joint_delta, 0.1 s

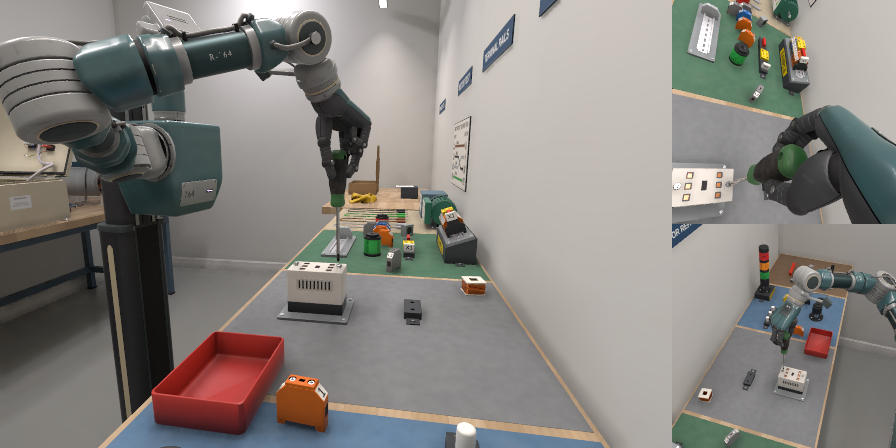R joints 109 55 -87 99 117 -72 -24, 513 -124 268, 3 0 -100, 34 94 1, 24, tips 15 26 124, 24 66 125, 6 65 125, -11 43 56, -22 42 50. Torso joints 597. Base. Camera 713 -769 302, -30 94 -19, 95 30 0

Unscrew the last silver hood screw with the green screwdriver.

R558517453596329543856485t504525492i497484495m499492497r500500500l500500500 B500500500
